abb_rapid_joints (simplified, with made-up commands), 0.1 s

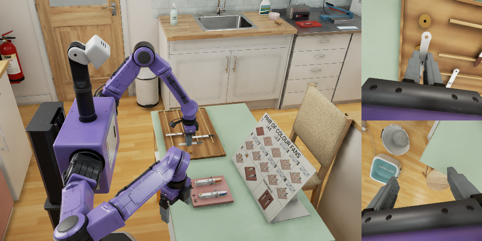R joints 152 78 48 125 -27 -123 129, 383 -317 1052, 0 0 -100, 68 74 0, 94. L joints 146 5 -1 115 1 -37 22, 455 267 878, -1 1 -100, -15 99 1, 13. Torso joints 716. Base. Camera 372 -1056 1910, 3 83 -56, 100 -3 1
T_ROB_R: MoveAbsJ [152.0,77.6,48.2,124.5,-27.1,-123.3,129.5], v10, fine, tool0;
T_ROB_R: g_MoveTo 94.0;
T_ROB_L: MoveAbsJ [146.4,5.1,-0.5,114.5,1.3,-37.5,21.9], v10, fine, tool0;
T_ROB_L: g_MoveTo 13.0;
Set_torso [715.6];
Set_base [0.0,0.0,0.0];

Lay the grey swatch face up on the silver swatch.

T_ROB_R: MoveAbsJ [152.0,77.7,48.2,124.5,-27.0,-123.3,129.4], v10, fine, tool0;
T_ROB_L: MoveAbsJ [143.8,-1.4,6.2,109.7,5.6,-39.8,28.3], v300, fine, tool0;
T_ROB_L: g_MoveTo 0.0;
Set_base [0.1,-0.1,0.0];
